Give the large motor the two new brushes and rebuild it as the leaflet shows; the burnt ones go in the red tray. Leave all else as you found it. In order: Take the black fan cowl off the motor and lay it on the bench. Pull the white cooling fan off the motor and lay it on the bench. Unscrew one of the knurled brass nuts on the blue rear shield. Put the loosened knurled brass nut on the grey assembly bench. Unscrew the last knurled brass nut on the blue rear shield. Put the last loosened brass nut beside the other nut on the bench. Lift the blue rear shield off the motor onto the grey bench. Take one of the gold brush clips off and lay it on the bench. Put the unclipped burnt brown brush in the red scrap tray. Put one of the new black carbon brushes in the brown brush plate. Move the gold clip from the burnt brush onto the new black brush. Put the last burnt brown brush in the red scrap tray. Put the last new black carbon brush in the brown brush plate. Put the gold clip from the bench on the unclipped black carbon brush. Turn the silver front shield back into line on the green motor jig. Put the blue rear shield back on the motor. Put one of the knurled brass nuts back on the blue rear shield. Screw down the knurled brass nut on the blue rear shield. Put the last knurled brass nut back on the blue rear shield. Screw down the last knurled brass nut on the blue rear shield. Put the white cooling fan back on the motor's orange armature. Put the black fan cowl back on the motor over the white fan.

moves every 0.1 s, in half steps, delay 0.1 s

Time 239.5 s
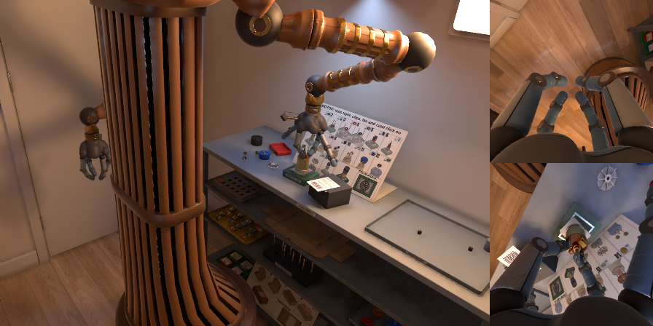C528 R569669603500600500582500558020t500480679i646500657m500519679r354500657e618550525 L340724635500600500563500578030t500525679i524500679m500475679r475500679e426620680

Rt500506500m500495500
Rt500506500m500494500
Rt500506500m500494500
Rm500494499
Rt500503497i499500501m500495496r501500501
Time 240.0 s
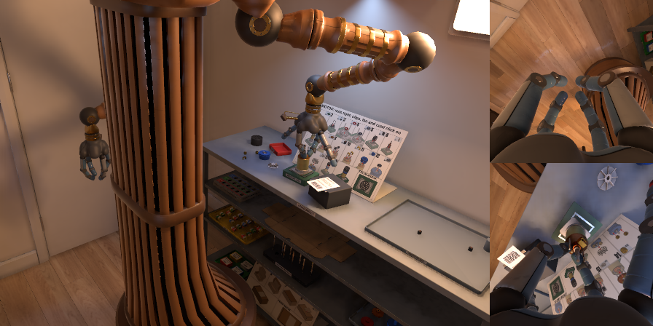C528 R569669603500600500582500558006t500488680i646500657m500513680r354500657e618550525 L340724635500600500563500578030t500525679i524500679m500475679r475500679e426620680

Rt500506495i496500504m500490493r505500504
Rt500509494i493500506m500487492r508500506
R498500498i492500506m500488493r508500506
Ri492500506r508500506
Ri492500506r508500505
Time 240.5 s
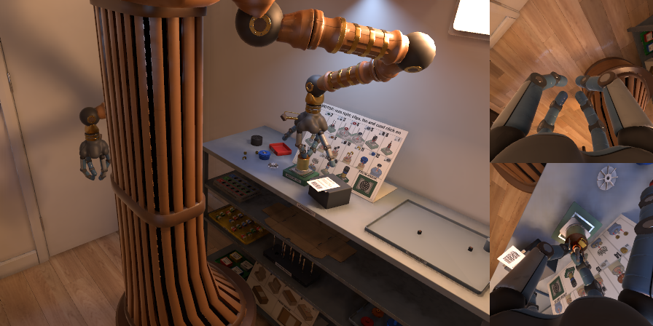C528 R569669603500600500582500558003t500489679i640500663m500512679r361500663e618550525 L340724635500600500563500578030t500525679i524500679m500475679r475500679e426620680

Ri492500505r508500505
R500498498t500509495i492500505m500487492r508500505
R500488498i492500505m500486492r506500504
R500478498t500510494i492500505r506500504
R500472498i491500505r506500504
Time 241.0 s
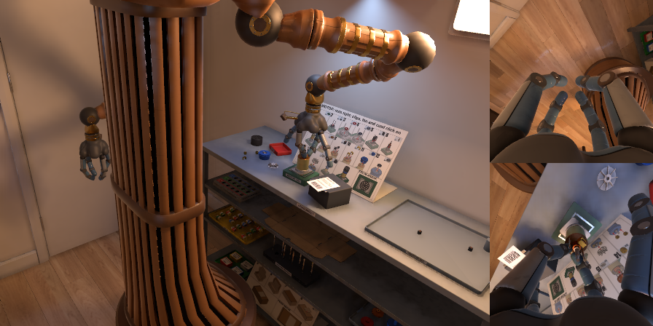C528 R569668603500600500582500558003t500489679i628500671m500512678r373500670e618549525 L340724635500600500563500578030t500525679i524500679m500475679r475500679e426620680

R498466496i491500504r507500504
R498450496i493500503r507500504e504464494
R496436502r506500503e504454500
R485442513500494500500e500462518
R468458525500486500500
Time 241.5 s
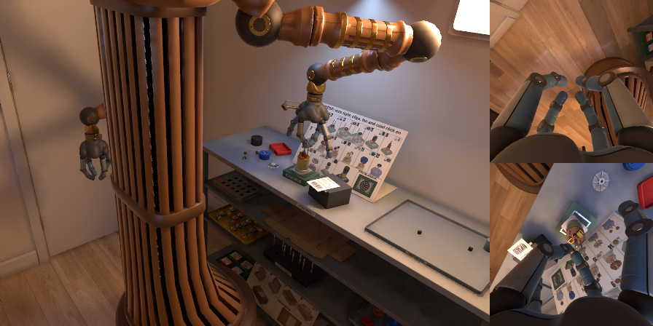C528 R569656603500600500582500558003t500490678i616500676m500512679r382500676e619541524 L340724635500600500563500578030t500525679i524500679m500475679r475500679e426620680

R446478544500476500500
R433494560500468500500e484504597
R424500568500466500500e477508608
R420500569500466500500e471512608
R418500569500464500500e463514609
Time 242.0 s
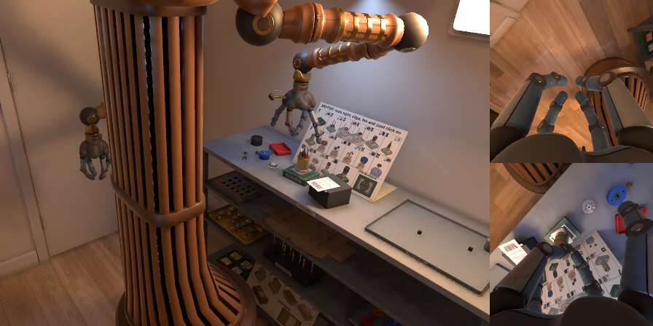C528 R554650617500600500566500575003t500490678i616500677m500512679r384500677e616539544 L340724635500600500563500578030t500525679i524500679m500475679r475500679e426619680

R422500570500464500500e459512603
R428504572502464500500e454516596
R435512577502464502500e450518590
R449524580502462502500e449520582
R467536583502464500500e450526572
